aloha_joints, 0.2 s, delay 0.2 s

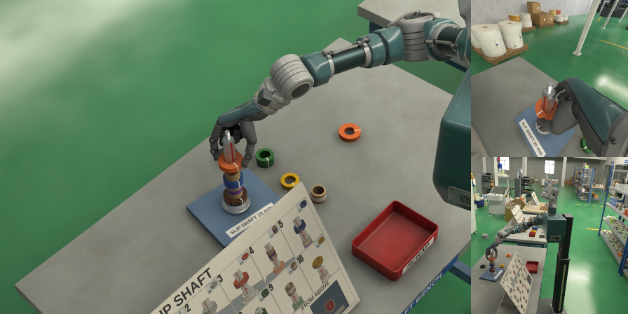R joints 51 36 -64 104 44 -54 66, 559 32 173, -6 50 -86, 99 12 0, 31, tips 15 15 124, 15 78 125, 7 44 63, -10 41 57, -22 42 51. Torso joints 752. Base. Camera -86 976 1396, 38 -57 -73, -87 -48 -8
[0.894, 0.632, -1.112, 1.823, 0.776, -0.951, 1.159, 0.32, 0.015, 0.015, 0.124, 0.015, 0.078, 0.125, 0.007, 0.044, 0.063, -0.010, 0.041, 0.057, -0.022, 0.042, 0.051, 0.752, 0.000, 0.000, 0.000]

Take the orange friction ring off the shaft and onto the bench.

[1.035, 0.640, -1.063, 1.893, 0.901, -1.101, 1.183, 0.17, 0.016, 0.033, 0.121, 0.017, 0.061, 0.122, 0.007, 0.044, 0.063, -0.011, 0.042, 0.056, -0.021, 0.041, 0.052, 0.753, 0.000, 0.000, 0.000]
